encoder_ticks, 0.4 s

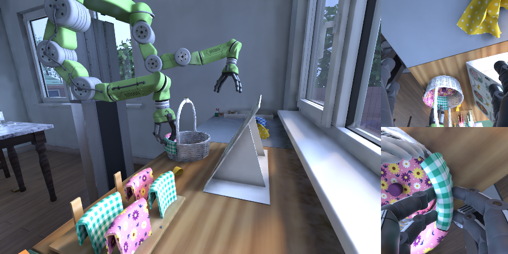R joints -27 -28 54 73 143 118 -71, 388 -33 83, 3 6 -100, -53 -85 -7, 15, tips 18 -16 145, 18 16 146, -18 15 146, -18 -16 145. L joints 33 16 73 17 126 155 -106, 504 418 281, -5 -26 -97, 98 -18 0, 126, tips 18 74 147, 18 -74 147, -18 -74 147, -18 74 147. Torso joints 761. Base. Camera 871 -619 328, -51 83 -24, 86 51 -4
1746,1727,2664,2877,3672,3385,1243,15,18,-16,145,18,16,146,-18,15,146,-18,-16,145,2425,2227,2879,2239,3478,3816,847,126,18,74,147,18,-74,147,-18,-74,147,-18,74,147,761,0,0,2048

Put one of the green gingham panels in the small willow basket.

1747,1726,2668,2877,3669,3392,1239,21,18,-19,145,18,19,145,-18,19,146,-18,-19,145,2425,2228,2880,2239,3478,3816,847,126,18,74,147,18,-74,147,-18,-74,147,-18,74,147,760,0,0,2048
